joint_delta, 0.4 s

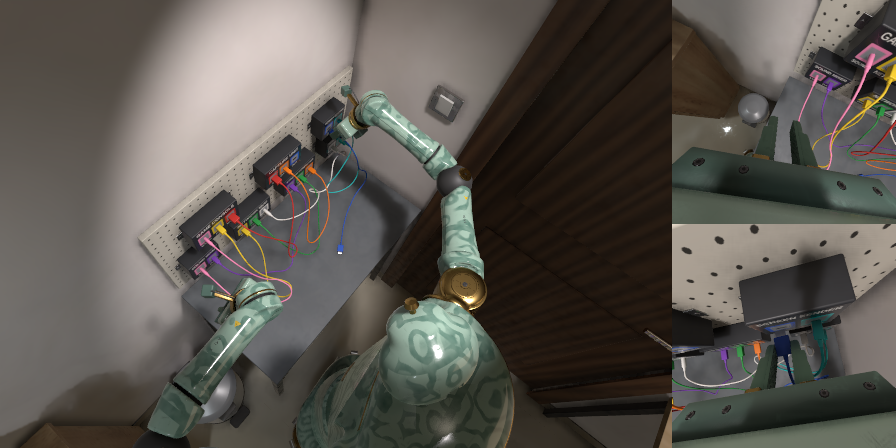R joints 86 66 -64 72 105 -91 33, 587 -526 1137, 49 -1 -87, -4 -100 -2, 20. L joints 114 25 -96 114 112 -109 133, 477 82 1152, 49 9 -87, 17 -99 0, 19. Torso joints 378. Base. Camera 198 195 2103, 19 -42 -89, -81 -58 11

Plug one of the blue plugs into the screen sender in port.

R509471500453500488486480 L498499500496499501497500 B500500499
